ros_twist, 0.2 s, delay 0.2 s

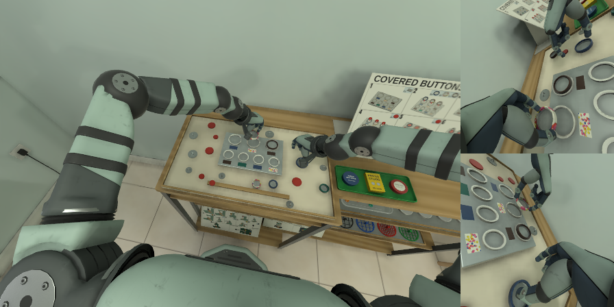R 526 -171 54, 1 -1 -100, 91 41 0, 37, tips 12 5 105, 12 73 105, 5 36 62, -8 34 56. L 589 0 62, 0 -1 -100, -71 70 -1, 25, tips 13 -12 104, 13 -63 105, 5 -37 57, -8 -34 51. Base. Head 10 57. Camera 124 11 623, 53 9 -84, 17 -98 0

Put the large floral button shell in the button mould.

right_twist: {linear: {x: -0.004, y: -0.005, z: -0.008}, angular: {x: 0.00, y: 0.00, z: 0.00}}
right_gripper: {position: 0.037}
right_thumb: {thumb_x: 0.000, thumb_y: 0.000, thumb_z: 0.000}
right_index: {index_x: 0.000, index_y: 0.000, index_z: 0.000}
right_middle: {middle_x: 0.000, middle_y: 0.000, middle_z: 0.000}
right_ring: {ring_x: 0.000, ring_y: 0.000, ring_z: 0.000}
left_twist: {linear: {x: -0.006, y: 0.000, z: -0.009}, angular: {x: 0.01, y: 0.00, z: 0.05}}
left_gripper: {position: 0.010}
left_thumb: {thumb_x: 0.000, thumb_y: 0.000, thumb_z: 0.000}
left_index: {index_x: 0.000, index_y: 0.000, index_z: 0.000}
left_middle: {middle_x: 0.000, middle_y: 0.000, middle_z: 0.000}
left_ring: {ring_x: 0.000, ring_y: 0.000, ring_z: 0.000}
cmd_vel: {linear: {x: 0.000, y: 0.000}, angular: {z: 0.00}}
head: {pan: 0.00, tilt: 0.00}
